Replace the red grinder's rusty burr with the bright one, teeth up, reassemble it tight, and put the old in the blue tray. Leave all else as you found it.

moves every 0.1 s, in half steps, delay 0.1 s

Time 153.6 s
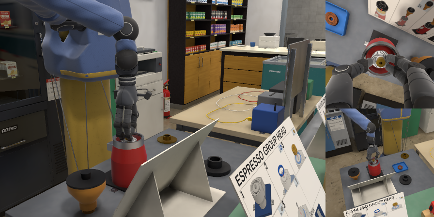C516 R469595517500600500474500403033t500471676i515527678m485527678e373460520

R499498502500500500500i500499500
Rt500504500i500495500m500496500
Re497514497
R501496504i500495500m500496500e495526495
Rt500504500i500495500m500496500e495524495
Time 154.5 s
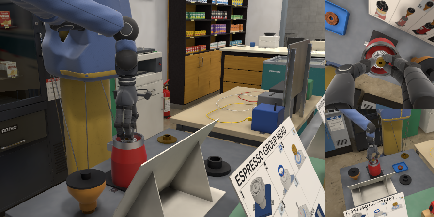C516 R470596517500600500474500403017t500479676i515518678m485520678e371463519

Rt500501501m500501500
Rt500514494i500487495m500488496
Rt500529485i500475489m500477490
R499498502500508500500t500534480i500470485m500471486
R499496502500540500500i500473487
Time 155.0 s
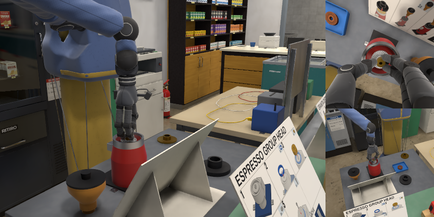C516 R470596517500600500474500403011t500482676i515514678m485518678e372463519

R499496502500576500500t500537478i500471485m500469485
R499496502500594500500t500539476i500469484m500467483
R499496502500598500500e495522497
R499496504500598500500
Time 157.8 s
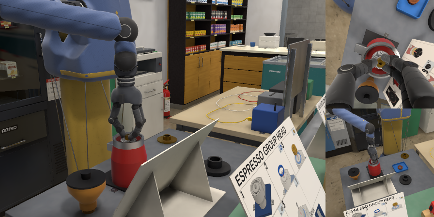C516 R469596517500600500593500464009t500483675i515512677m485517677e365485517

R504496501498592499500e498512499
R502496501498560499500
R502496501500524500500
hold
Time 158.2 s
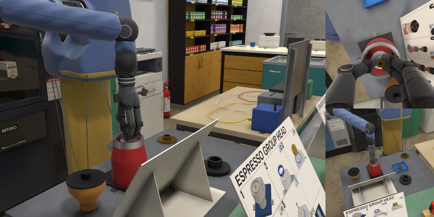C516 R469596517500600500555500416009t500483675i515512677m485517677e364486517

hold
Rt500532482i500477489m500473487e502492501
R500494500t500513494i500491496m500489496
Rt500499500i500501500m500501500
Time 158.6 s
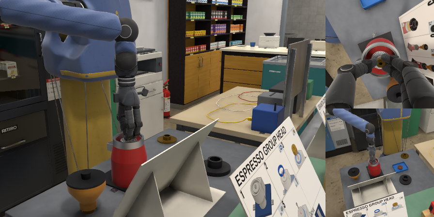C516 R469596517500600500553500415009t500482675i515512677m485517677e365485517

Rt500498500i500502500m500502500
R499496502t500498500i500503500m500503500
R499496502500494500500t500498500i500504500m500504500e500494500
R499496502500460500500t500492500i500512500m500508500e502488501
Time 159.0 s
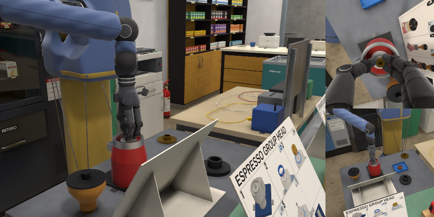C516 R469596517500600500554500416016t500479676i515515677m485520677e365484517

R499496502500424500500t500490500i500514500m500506500
R499498502500406500500t500495501i500510501
R499496502498404499500i500503501m500502501e502492501
R499496502498404499500
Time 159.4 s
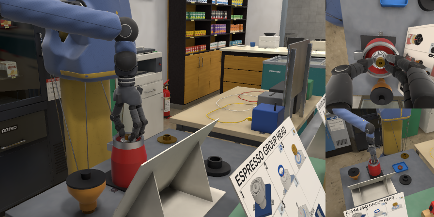C516 R469596517500600500591500458034t500471676i515528678m485526677e365482517

R499496502500404500500e502488501
R500498500500404500500
R502496501500404500500
R499498502500404500500e504488501
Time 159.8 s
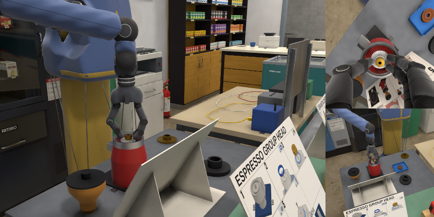C516 R469596516500600500596500529033t500471677i515527678m485527678e366479517

R501496502500404500500
R501494502500404500500
R501496502500404500500e504486501
R501498502500404500500
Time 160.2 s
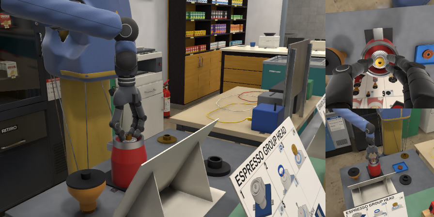C516 R469596516500600500560500580033t500471677i515527678m485527678e367477517

R501496502500404500500
R501496502500404500500e502490501
R501498502501404498500
R501496502501404498500e508486502
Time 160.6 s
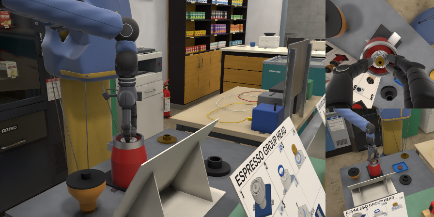C516 R469596516500600500491500600033t500471677i515527678m485527678e368474518

R499496502498404499500
R501496504498404499500
R500498506500404500500e508486502
R503496505500404500500
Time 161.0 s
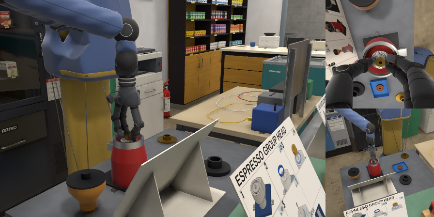C516 R469596516500600500421500561033t500471677i515527678m485527678e370469518

R501496504500404500500
R501496504501404498500e503484503
R499496504501404498500
R499496504500404500500
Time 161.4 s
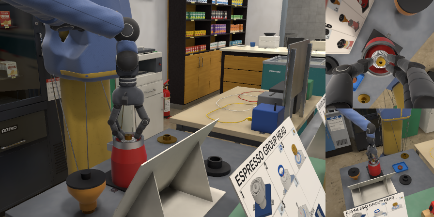C516 R470596516500600500400500492033t500471677i515527678m485527678e371465519

R498498506500404500500e510484503
R501496504500404500500
R499496504500404500500
R497496503500404500500e505484503
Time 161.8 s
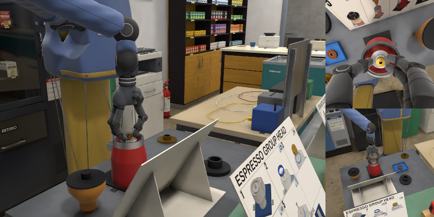C516 R470596517500600500431500428033t500471677i515527678m485527678e373461520

R497496503501414498500
R499496502501448498500
hold
hold
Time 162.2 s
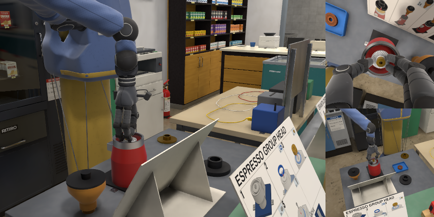C516 R469596517500600500475500403033t500471677i515527678m485527678e373458521

Rt500501500i500499500m500498500
R501496504t500505500i500495500m500494500
Rt500505500i500495500e497516497
Rt500505500i500495500m500494500e493526494
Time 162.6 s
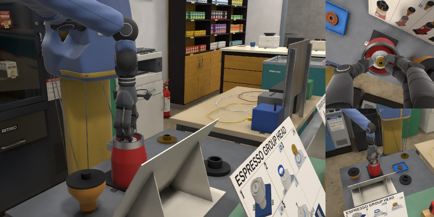C516 R470596517500600500474500403028t500474677i515525678m485524678e374458521

Rt500505500i500495500m500494500
Rt500505500i500495500m500494500e495514497
Rt500505500i500495500m500494500
Rt500501500i500495500m500499500
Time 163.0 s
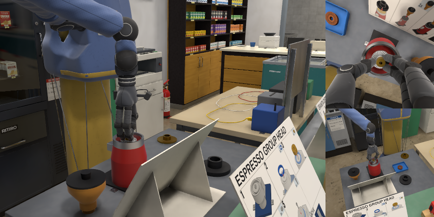C516 R469596517500600500474501403016t500480677i515518678m485518679e372462520

Rt500502499i500499499m500497499
Rt500517493i500487495m500485494
R501498502499506502500t500532483i500476488m500473487
R501496502499540502500t500535480i500473487m500471485
R501496502498578499500t500530484i500478490m500475488
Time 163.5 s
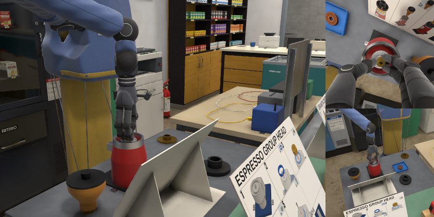C516 R469596517499600500469500405011t500482676i515516677m485516678e372463520

R501496502498594499500t500532482i500476489m500473487
R500494500500596500500t500536479i500472487m500470485e495520497
R500496500500596500500t500540475i500469484m500466483
R499496502500596500500
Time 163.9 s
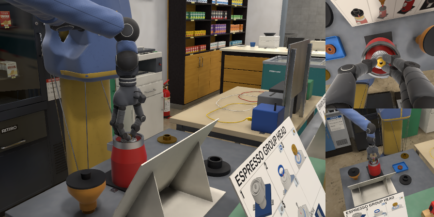C516 R470596517500600500415500447010t500483676i515515677m485516678e371467519

R499494502500596500500m500466482e495520497
R499494502500596500500m500467483
R499496502500596500500e499518498
R499494504500594500500e500504500
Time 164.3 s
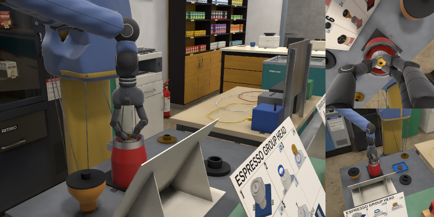C516 R470596516500600500402500518010t500483676i515515677m485515678e369471518

R499494504498590499500
R499494504498590501500e499512498
R499494504500594500500
R498496506500596500500e490516497
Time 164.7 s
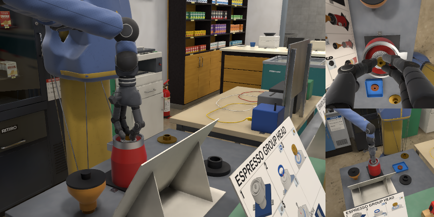C516 R470596516500600500436500577010t500483676i515515677m485515678e368473518

R498494506500596500500
R498494506500596500500
R498494506500596500500e492518498
R500494506500596500500
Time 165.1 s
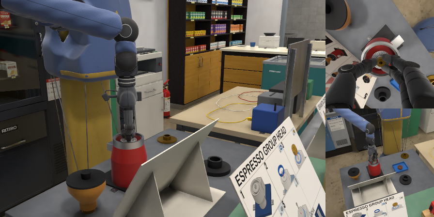C516 R469596515500600500504500600010t500483676i515515677m485515678e367476518

R500496506500596500500
R500494508500596500500e496514499
R502494507500596500500e502512499
R502496507499596502500
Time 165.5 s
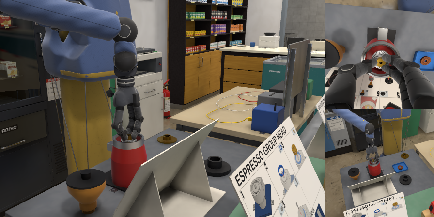C516 R469596516500600500569500572010t500483676i515515677m485515678e366479517

R502494507500596500500e496516499
R502494507500596500500
R502494507500596500500e496512499
R505494505500596500500
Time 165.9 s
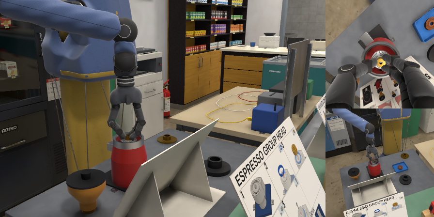C516 R468596516500600500599500517010t500483676i515515677m485515678e365481517

R505496505500596500500
R505496505500596500500e502516499
R505494505500596500500
R505496503500592500500
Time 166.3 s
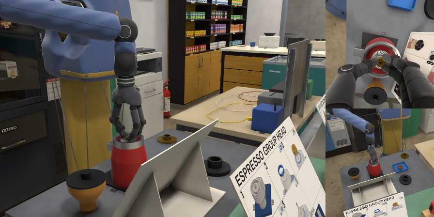C516 R468596517500600500579500439010t500483676i515515677m485515678e365485517

R503494503500560500500e500508500
R503494503
hold
hold
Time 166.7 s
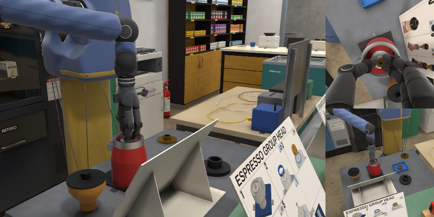C516 R469596517500600500553500415010t500483676i515515677m485515678e365485517

Rt500533481i500475488m500473487e500494500
Rt500514494i500490496m500489496
Rt500499500i500501500m500501500e500492500
R503494503500500500500t500498500i500502500m500502500
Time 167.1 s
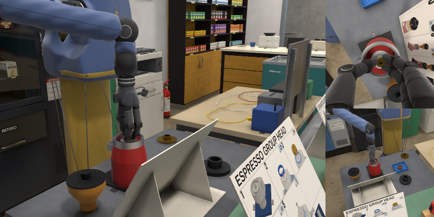C516 R469596517500600500553500415012t500482676i515516677m485516678e365484517

Rt500498500i500503500m500503500
R501496502500492500500t500497500i500504500m500503500
R499498502500458500500t500492500i500509501m500510500
R499498502500422500500t500491500m500510500e500496500
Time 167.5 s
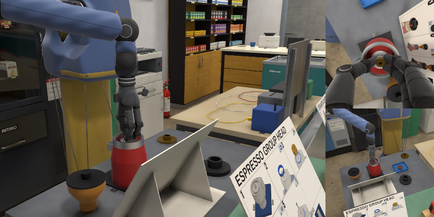C516 R469596517500600500554500416018t500478676i515519677m485519678e366483517

R499496502501406498500t500495500m500506500
R499496502501404498500t500499500e498486501
R498498501500404500500t500501500
R500496500500404500500i500501500
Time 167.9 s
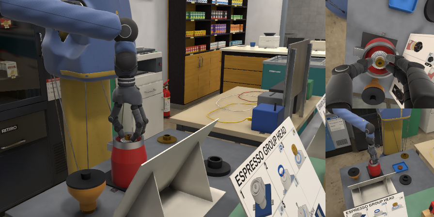C516 R469596517500600500597500475033t500471676i515526678m485528678e366480517

R499498502500404500500e502490501
R499496502500404500500
R501494502498404499500
R501496502498404499500e504488501
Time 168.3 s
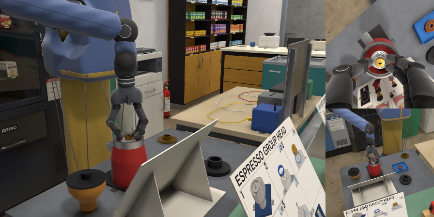C516 R469596516500600500593500538033t500471676i515527678m485528678e366478517

R501498502500404500500
R501496502500404500500e506486502
R502496501500404500500
R501496502500404500500
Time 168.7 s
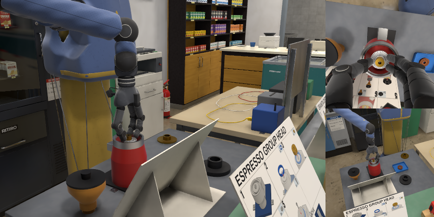C516 R469596516500600500544500590033t500471676i515527678m485528678e367475518

R501496502500404500500e506484502
R501496502500404500500
R501496504500404500500
R501498504500404500500e504488501
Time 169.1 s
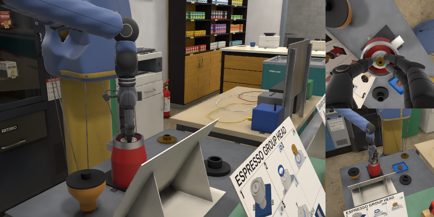C516 R469596516500600500464500593033t500471676i515527678m485528678e369471518

R501496502499404498500
R501496504501404498500e510486503
R500498506500404500500
R503496505498404499500
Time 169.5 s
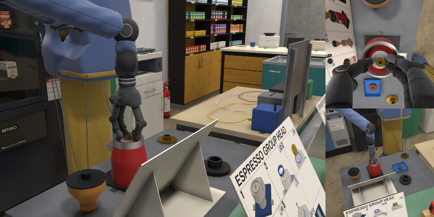C516 R470596516500600500411500545033t500471676i515527678m485528678e371467519

R499496504500404500500e505482503
R499496504500406500500
R501496504500406500500
R499496504500404500500e510486503
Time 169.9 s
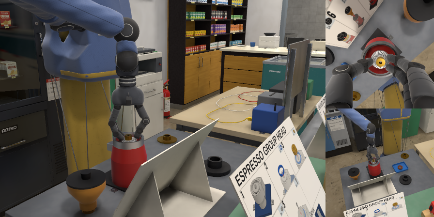C516 R470596516500600500401500484033t500471676i515527678m485528678e372463520

R499496504501404498500
R499496504501404498500e509482505
R497498503500404500500
R499496504500414500500
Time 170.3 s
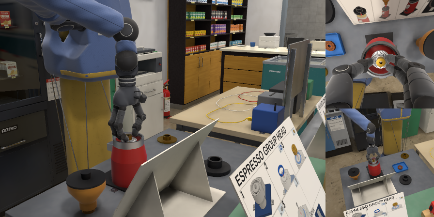C516 R470596517500600500445500417033t500471676i515527678m485528678e374458521

R499496504500448500500
hold
R499498502500498500500
hold
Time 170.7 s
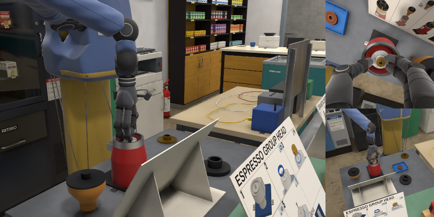C516 R469596517500600500474500403033t500471676i515527678m485528678e375457521

hold
R501496504t500504500i500494500m500495500
R501494504e495512497
Rt500504500i500494500m500495500e495514497
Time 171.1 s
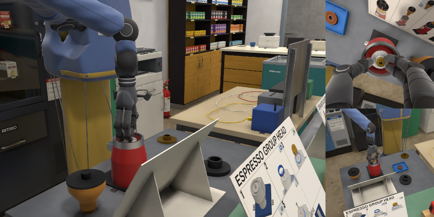C516 R469596517500600500474500403029t500473676i515524678m485525678e375457521

Rt500504500i500494500m500494500
Rt500504500i500494500m500495500
Rt500504501i500494500m500494500
Rt500504500i500499499m500498499
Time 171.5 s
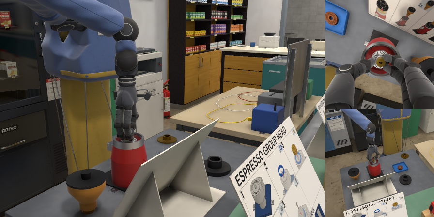C516 R469596517500600500474500403017t500479677i515518679m485519679e374458521

Rt500505500i500500499m500500499
Rt500508497i500492497m500493497
R499498502500506500500t500523489i500478492m500479492
R499498502500540500500t500536478i500467484m500467485
R501496502500578500500t500540474i500465482m500465483
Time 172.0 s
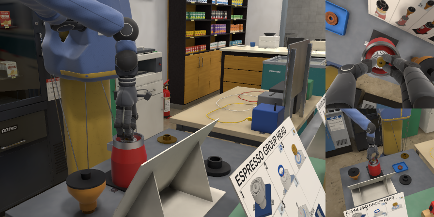C516 R469596517500600500469500405011t500482676i515515678m485517677e374459520

R501496502500594500500m500467483e493524494
R499496502500596500500t500539475
R499496502499596502500
R499496502499596502500e497522495
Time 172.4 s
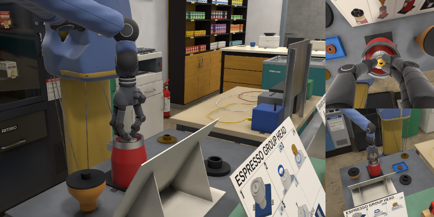C516 R470596516500600500415500447009t500483675i515514677m485516677e372464519

R499496502500596500500
R499496504498596499500
R499496504498596499500e495522497
R499496504500596500500
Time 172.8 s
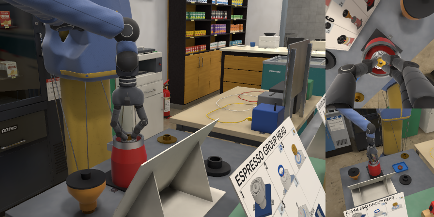C516 R470596516500600500402500517009t500483675i515514677m485516677e371468519

R499496504500598500500e488518497
R498496506500596500500
R498496506500596500500
R498496506500596500500e495522497
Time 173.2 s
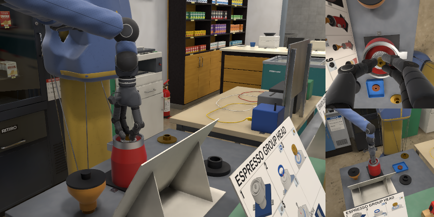C516 R469596516500600500438500579009t500483675i515514677m485516677e369472518

R498496506500596500500
R500496506500596500500e492516498
R500496506500596500500
R500496506500596500500
